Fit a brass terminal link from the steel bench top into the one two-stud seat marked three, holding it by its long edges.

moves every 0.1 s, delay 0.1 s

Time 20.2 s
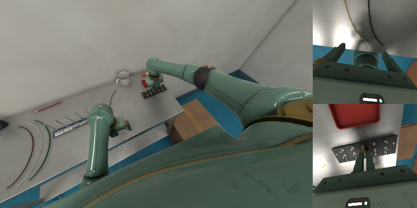C558 R494651372500600500588500548008e546575325 L448644292501600500592500539110e445615225

R500503500
R500503500
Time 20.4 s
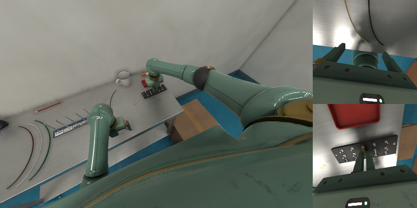C558 R494651372500600500588500548008e545576325 L448644292501600500592500539110e445615225

hold
hold
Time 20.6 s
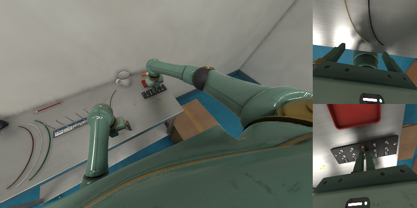C558 R494652372500600500588500548008e545576325 L448644292501600500592500539110e445615225

hold
R500500500500500500508
hold
